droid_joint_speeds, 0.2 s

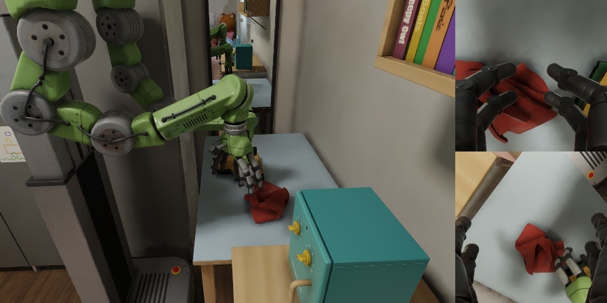R joints -7 -33 85 59 124 143 -2, 440 -151 1000, 1 0 -100, -69 73 0, 126, tips 18 -74 147, 18 74 147, -18 74 147, -18 -74 147. L joints -20 0 32 65 139 120 80, 481 50 852, 0 0 -100, -19 98 1, 32, tips 18 25 147, 18 -24 146, -18 -24 146, -18 24 146. Torso joints 807. Base. Camera 401 -803 1444, 2 88 -48, 100 -4 -2

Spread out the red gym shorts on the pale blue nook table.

[0.00, 0.00, 0.00, 0.00, 0.00, 0.00, 0.00, 0.00, 0.000, 0.000, 0.000, 0.000, 0.000, 0.000, 0.000, 0.000, 0.000, 0.000, 0.000, 0.000, 0.01, 0.05, -0.02, -0.12, 0.06, -0.13, -0.65, 0.74, 0.000, 0.000, 0.000, 0.000, 0.000, 0.000, 0.000, 0.000, 0.000, 0.000, 0.000, 0.000, 0.000, 0.000, 0.000, 0.00]
